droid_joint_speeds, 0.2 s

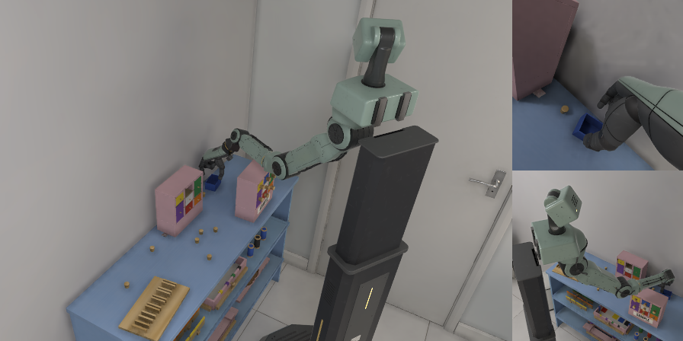R joints -4 37 51 26 -59 -46, 768 143 86, 0 0 -100, 74 68 0, 43, tips 19 14 149, 19 99 150, 8 52 89, -13 48 80. Torso joints 756. Base. Camera -850 931 1375, 69 -44 -57, -49 -87 8

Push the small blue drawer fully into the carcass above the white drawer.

[0.00, 0.05, -0.28, 0.06, 0.20, -0.11, 0.62, 0.000, 0.000, 0.000, 0.000, 0.000, 0.000, 0.000, 0.000, 0.000, 0.000, 0.000, 0.000, 0.000, 0.000, 0.000, 0.00]
